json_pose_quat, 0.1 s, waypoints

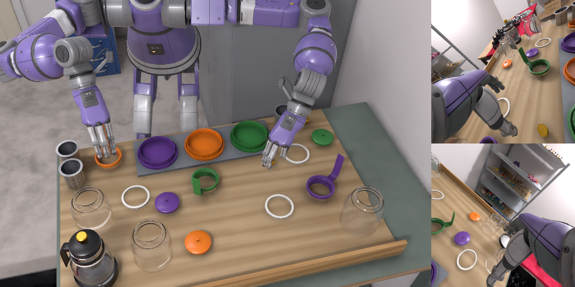R 540 -60 276, 0 0 -100, 91 42 1, 96, tips 15 -12 123, 21 106 124, 4 106 125, -13 107 122. L 468 392 140, 1 -3 -100, -84 55 -2, 85, tips 15 3 124, 24 -97 125, 6 -97 125, -10 -40 66. Base. Camera 1328 247 1125, -67 -2 -74, -3 100 0
{"right": {"position": [0.540, -0.060, 0.276], "rotation": [0.002, 0.538, 0.843, 0.002], "gripper": 0.096, "thumb": [0.015, -0.012, 0.123], "index": [0.021, 0.106, 0.124], "middle": [0.004, 0.106, 0.125], "ring": [-0.013, 0.107, 0.122]}, "left": {"position": [0.468, 0.392, 0.140], "rotation": [0.002, 0.475, -0.880, 0.014], "gripper": 0.085, "thumb": [0.015, 0.003, 0.124], "index": [0.024, -0.097, 0.125], "middle": [0.006, -0.097, 0.125], "ring": [-0.010, -0.040, 0.066]}, "base": [0.000, 0.000, 0.000]}

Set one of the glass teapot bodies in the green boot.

{"right": {"position": [0.541, -0.060, 0.276]}, "left": {"position": [0.493, 0.433, 0.150], "rotation": [-0.001, 0.582, -0.813, 0.010], "ring": [-0.011, -0.040, 0.067]}}
